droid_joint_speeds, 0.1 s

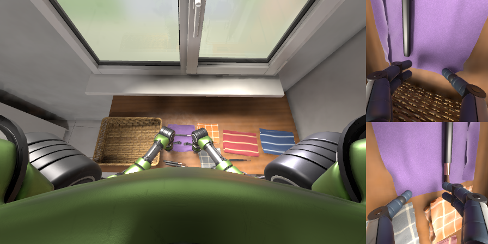R joints -30 -15 87 12 -88 27, 307 -84 30, 34 5 -94, 94 -2 34, 59, tips 0 -39 146, 12 38 146, -12 38 147. L joints -30 -14 86 8 -91 30, 315 98 30, 34 3 -94, -94 1 -34, 59, tips 0 39 146, 12 -38 146, -12 -38 147. Torso joints 786. Base. Head 0 69. Camera 87 0 1016, 36 0 -93, 0 -100 0

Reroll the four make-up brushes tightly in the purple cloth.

[-0.18, -0.17, 0.14, 0.05, 0.07, 0.16, 0.50, 0.000, 0.000, 0.000, 0.000, 0.000, 0.000, 0.000, 0.000, 0.000, -0.16, -0.16, 0.10, 0.05, 0.08, 0.14, 0.50, 0.000, 0.000, 0.000, 0.000, 0.000, 0.000, 0.000, 0.000, 0.000, 0.000, 0.000, 0.000, 0.00, 0.00, 0.00]
